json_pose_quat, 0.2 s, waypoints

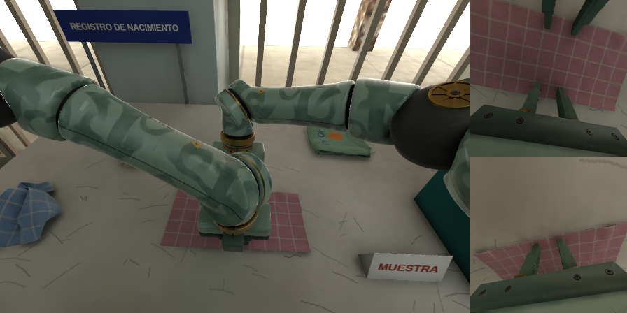R 551 17 16, -20 0 -98, 1 -100 0, 34. L 435 15 16, 20 0 -98, -1 -100 0, 31. Base. Head 3 42. Camera 219 4 427, 74 4 -67, 5 -100 0
{"right": {"position": [0.551, 0.017, 0.016], "rotation": [0.000, 0.995, 0.005, -0.103], "gripper": 0.034}, "left": {"position": [0.435, 0.015, 0.016], "rotation": [0.001, 0.995, -0.004, 0.101], "gripper": 0.031}, "base": [0.000, 0.000, 0.000], "head": [0.052, 0.734]}

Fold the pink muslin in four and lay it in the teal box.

{"right": {"position": [0.552, 0.017, 0.016], "rotation": [0.000, 0.995, 0.005, -0.104], "gripper": 0.030}, "left": {"position": [0.436, 0.015, 0.016]}}
